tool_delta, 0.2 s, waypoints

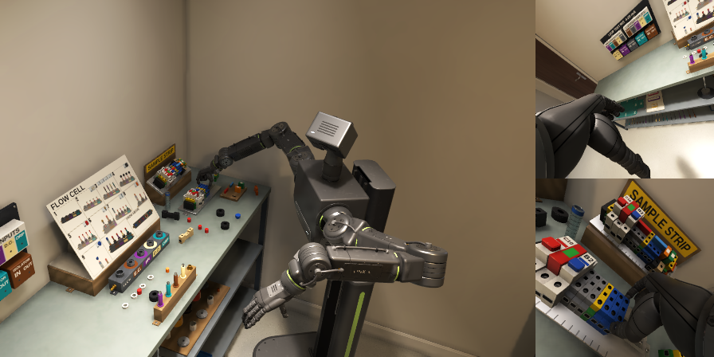R -214 1136 1880, -2 100 -2, -94 -1 35, 23, tips 12 16 104, 12 65 104, 6 38 53, -9 36 47, -19 35 42. L 65 843 794, 0 100 0, 98 0 21, 81, tips 13 10 103, 18 -89 104, 3 -90 105, -11 -90 102, -24 -88 86. Base. Camera 1193, 4 49 87, 100 -8 0

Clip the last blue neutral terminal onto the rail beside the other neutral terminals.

R498501508501499500485t504539484i508458482m500500500r500499500l500500500 L503498499500500500500 B500500500
